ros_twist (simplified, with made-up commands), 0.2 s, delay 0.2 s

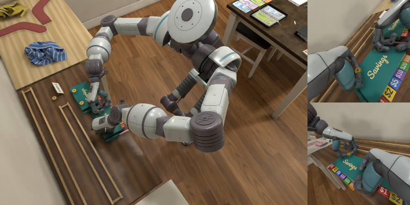R 644 -118 23, -18 62 -77, 96 29 1, 6, tips 27 39 132, 27 77 134, 9 54 91. L 724 6 27, 1 1 -100, -83 55 -1, 8, tips 24 -38 133, 27 -76 136, 9 -55 79. Camera 874 633 1218, -34 -43 -83, -80 60 1

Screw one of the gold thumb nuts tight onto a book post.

right_twist: {linear: {x: 0.000, y: 0.000, z: 0.000}, angular: {x: 0.00, y: 0.00, z: 0.00}}
right_gripper: {position: 0.007}
right_thumb: {thumb_x: 0.000, thumb_y: 0.000, thumb_z: 0.000}
right_index: {index_x: 0.000, index_y: 0.000, index_z: 0.000}
right_middle: {middle_x: 0.000, middle_y: 0.000, middle_z: 0.000}
left_twist: {linear: {x: 0.009, y: -0.004, z: 0.004}, angular: {x: -0.01, y: 0.00, z: -0.77}}
left_gripper: {position: 0.000}
left_thumb: {thumb_x: 0.000, thumb_y: 0.000, thumb_z: 0.000}
left_index: {index_x: 0.000, index_y: 0.000, index_z: 0.000}
left_middle: {middle_x: 0.000, middle_y: 0.000, middle_z: 0.000}
